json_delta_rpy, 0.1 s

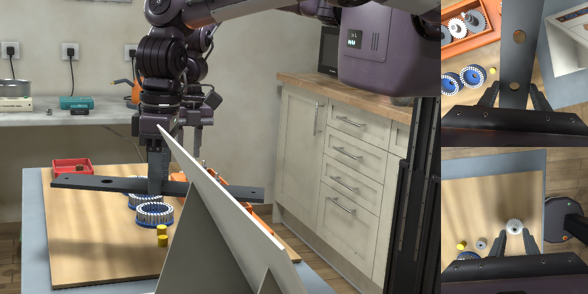R 439 -263 68, 0 0 -100, -100 1 0, 32. L 614 154 138, 0 1 -100, 40 92 1, 60. Base. Camera 828 1040 435, -33 -91 -25, -94 33 5

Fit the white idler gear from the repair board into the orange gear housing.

{"right": {"position": {"x": 0.0, "y": 0.6, "z": -2.1}}, "left": {"grip": 0.45}}
